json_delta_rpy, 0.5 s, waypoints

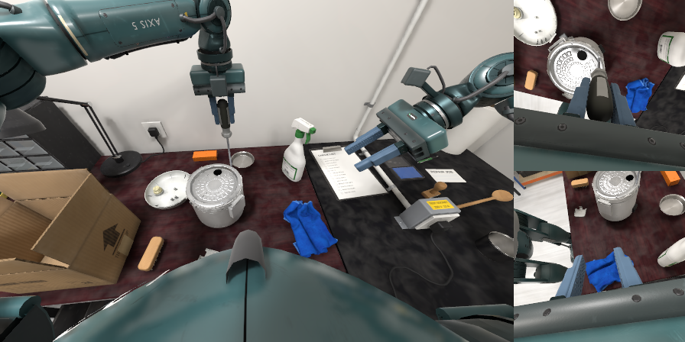R 368 -227 328, -1 71 -71, 100 1 0, 42. L 519 64 338, 1 1 -100, 11 -99 -1, 28. Base. Head -2 47. Camera 109 -3 576, 68 -3 -74, -4 -100 0

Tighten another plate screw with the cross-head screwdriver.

{"right": {"position": {"x": 0.0, "y": -0.2, "z": 0.2}}, "left": {"position": {"x": 0.8, "y": -0.4, "z": -9.2}, "rotation": {"roll": -0.4, "pitch": -0.5, "yaw": 0.1}, "grip": 0.01}, "base": {"forward": -0.1, "left": -0.1, "turn_left": 0.0}}
